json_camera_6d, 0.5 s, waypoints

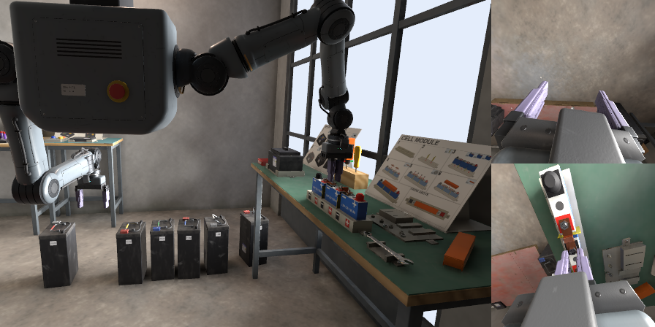R 314 51 1043, -4 98 18, 99 1 13, 16. L -643 173 1242, -4 98 19, 100 2 7, 94. Base. Camera 1175, 3 -98 -19
{"right": {"position": [0.314, 0.051, 1.043], "rotation": [-0.130, -0.186, 0.974, 0.991, 0.012, 0.135], "gripper": 0.016}, "left": {"position": [-0.643, 0.173, 1.242], "rotation": [-0.063, -0.188, 0.980, 0.997, 0.023, 0.068], "gripper": 0.094}, "base": [0.000, 0.000, 0.000]}

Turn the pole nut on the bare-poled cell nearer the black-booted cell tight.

{"right": {"position": [0.320, 0.050, 1.048], "rotation": [-0.966, -0.083, 0.247, 0.258, -0.172, 0.951], "gripper": 0.016}, "left": {"position": [-0.643, 0.173, 1.242], "rotation": [-0.062, -0.188, 0.980, 0.997, 0.022, 0.068], "gripper": 0.094}, "base": [0.000, 0.000, 0.000]}
